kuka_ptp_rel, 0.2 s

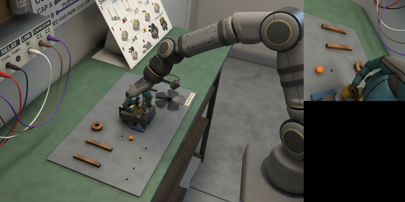R joints 42 26 24 101 31 37 -74, 520 -91 934, -4 1 -100, 87 49 -2, 12, tips 14 22 91, 17 56 91, 6 37 59. Torso joints 531. Base. Camera 296 652 1608, 18 -75 -63, -96 -26 3

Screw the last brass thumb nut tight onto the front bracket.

GRIP(8.5)
SET_thumb({thumb_x -7.8, thumb_y 2.9, thumb_z -0.4})
SET_index({index_x 5.3, index_y -3.0, index_z -0.4})
